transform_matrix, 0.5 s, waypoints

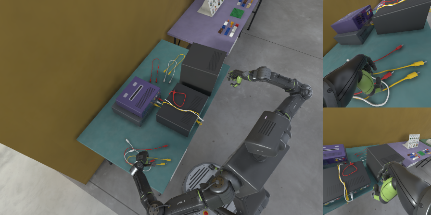R 380 -337 414, 21 37 -91, 87 -50 -1, 11, tips 17 29 106, 17 66 108, 6 44 74, -10 40 66, -21 39 59. L 477 299 35, -17 -23 -96, -79 61 -1, 11, tips 18 -28 106, 17 -66 108, 7 -43 74, -10 -40 66, -21 -40 59. Base. Camera 138 497 1391, 37 -36 -86, -70 -71 0
right matrix: 0.456 0.866 0.207 0.380 0.783 -0.500 0.370 -0.337 0.424 -0.006 -0.906 0.414; gripper: 0.011; thumb: 0.017 0.029 0.106; index: 0.017 0.066 0.108; middle: 0.006 0.044 0.074; ring: -0.010 0.040 0.066; little: -0.021 0.039 0.059
left matrix: -0.587 -0.792 -0.166 0.477 -0.759 0.611 -0.225 0.299 0.280 -0.006 -0.960 0.035; gripper: 0.011; thumb: 0.018 -0.028 0.106; index: 0.017 -0.066 0.108; middle: 0.007 -0.043 0.074; ring: -0.010 -0.040 0.066; little: -0.021 -0.040 0.059
base: 0.000 0.000 0.000

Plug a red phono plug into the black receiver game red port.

right matrix: 0.456 0.866 0.207 0.380 0.782 -0.501 0.370 -0.337 0.424 -0.006 -0.905 0.414
left matrix: -0.512 -0.846 -0.145 0.463 -0.832 0.531 -0.158 0.293 0.211 0.039 -0.977 0.027; index: 0.017 -0.066 0.107; little: -0.022 -0.040 0.059
base: 0.000 0.000 0.001
